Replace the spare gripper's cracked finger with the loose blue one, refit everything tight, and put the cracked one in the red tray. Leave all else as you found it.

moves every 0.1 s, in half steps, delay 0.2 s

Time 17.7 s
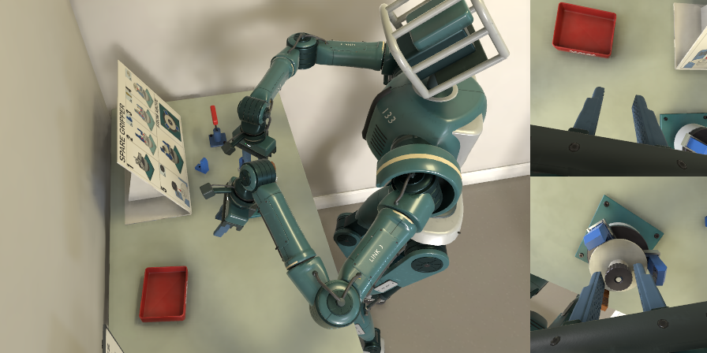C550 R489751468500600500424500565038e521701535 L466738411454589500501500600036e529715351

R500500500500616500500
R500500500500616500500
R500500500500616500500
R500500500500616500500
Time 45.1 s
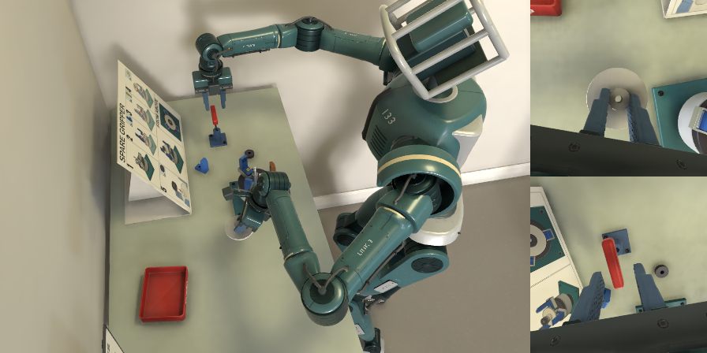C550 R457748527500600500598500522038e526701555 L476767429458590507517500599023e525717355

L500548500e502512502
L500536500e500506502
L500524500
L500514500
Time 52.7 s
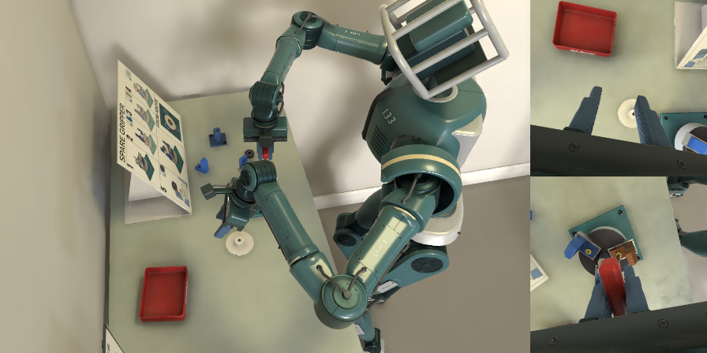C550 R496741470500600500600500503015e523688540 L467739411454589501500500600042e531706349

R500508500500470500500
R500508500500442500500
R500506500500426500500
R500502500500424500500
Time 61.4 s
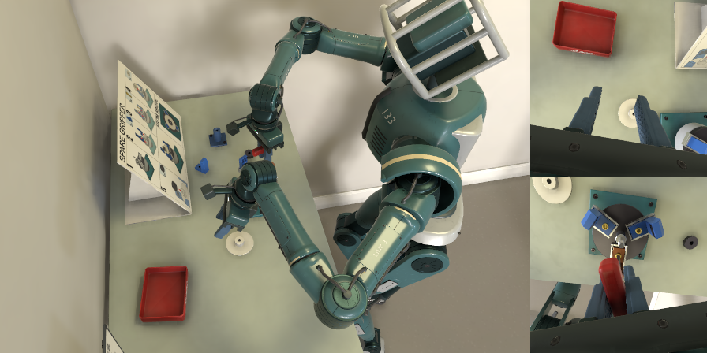C550 R496742469501600500437500578015e522692539 L467739411454589501500500600042e531706349

R500502500502378498500
R502502500500378500500
R502502500500376500500
R502502500500378498500
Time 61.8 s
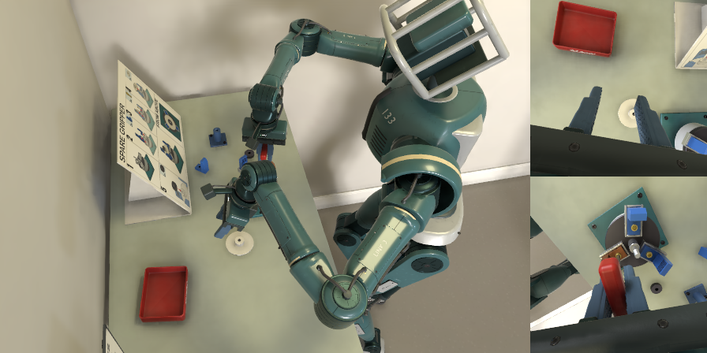C550 R496742469500600500400500501015e522693539 L467739411454589501500500600042e531706349

R502502500502378498500
R502502500502378498500
R502502500500376498500
R502502500500376498500
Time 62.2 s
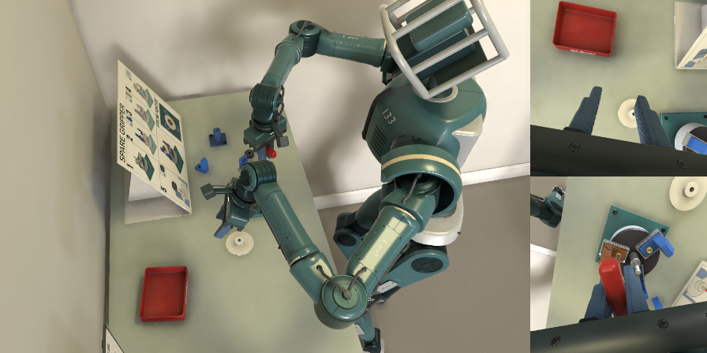C550 R496742469500600500436500423015e522694539 L467739411454589501500500600042e531706349

R502502500500378498500
R502502500502378500500
R502502500502376498500
R500502500500384498500
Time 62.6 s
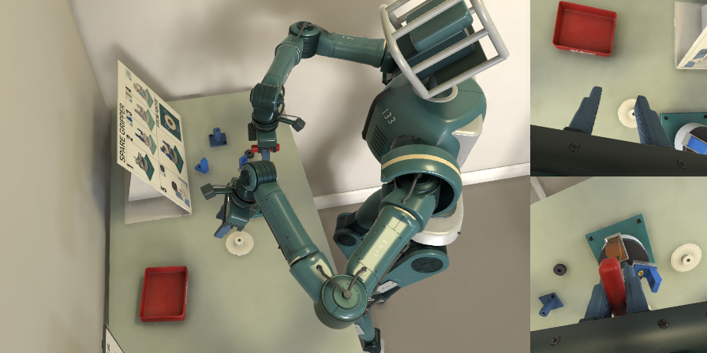C550 R496742469499600500520500402015e522695540 L467738411454589501500500600042e531706349

R500502500500426498500
hold
hold
R500502500500500500500
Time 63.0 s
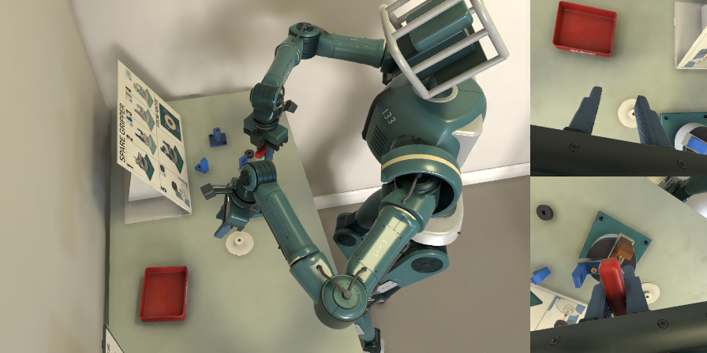C550 R496742469499600500582500442015e522696540 L467738411454589501500500600042e531706349

hold
hold
R500494500
R500488500500510500500
R500486500500550500500
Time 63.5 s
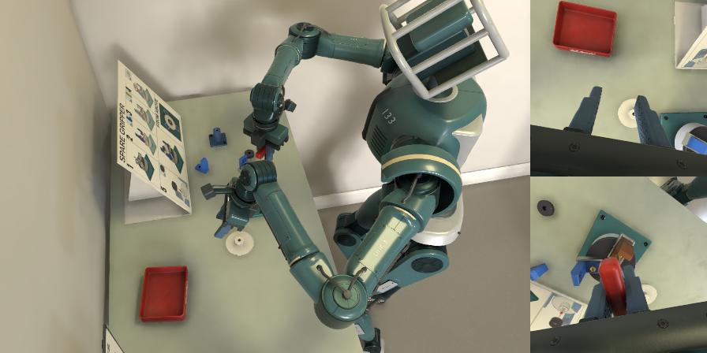C550 R496742469499600500583501444015e522696540 L467738411454589501500500600042e531706349

R500494500500594500500
R500500500500616500500
R500500500498622500500
R500498500498622500500
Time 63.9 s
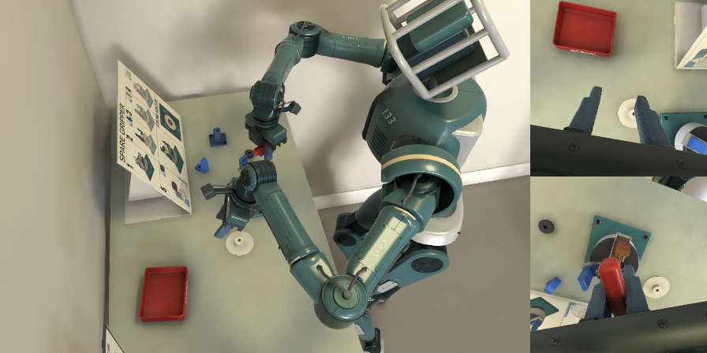C550 R496740469499600500559500420015e522695539 L467738411454589501500500600042e531706349

R500498500500622500500
R498500500500622500500
R498500500500622502500
R500500500500622502500
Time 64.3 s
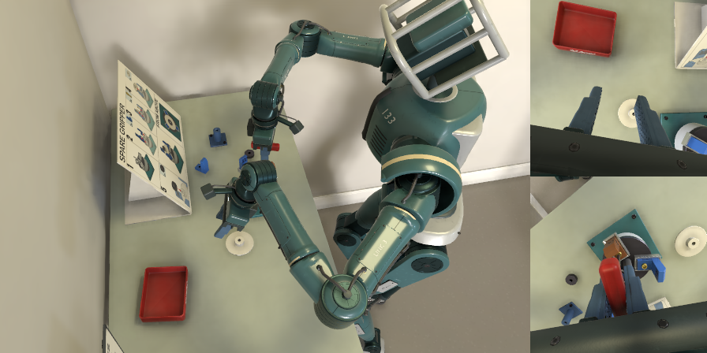C550 R496740469500600500475500403015e522694539 L467738411454589501500500600042e531706349

R500500500500622500500
R500500500498624500500
R500500500498622500500
R500500500500622500500e502484500
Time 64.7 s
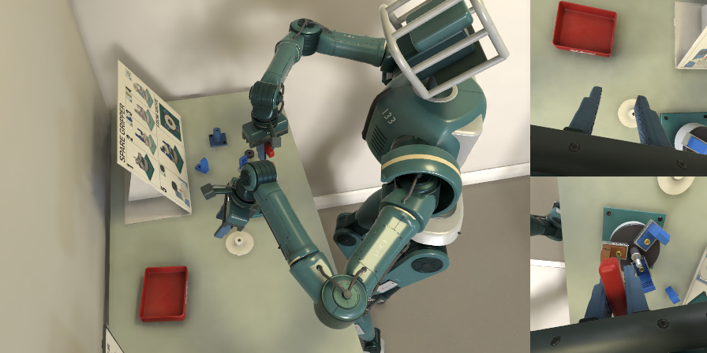C550 R496740469500600501409500458015e522693539 L467738411454589501500500600042e531706349

R498500500500622500500
R498498500500622502500
R500500500500622502500
R500500500500622500500
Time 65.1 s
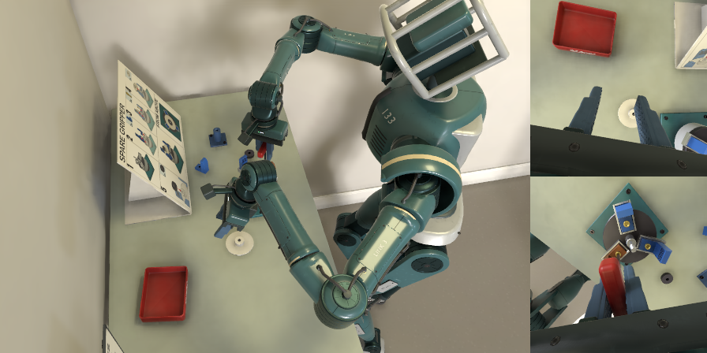C550 R496740469501600500410500544015e522690539 L467738411454589501500500600042e531706349

R500500500500622500500
R500498502500622500500
R502498500500622500500
R500500500500622500500
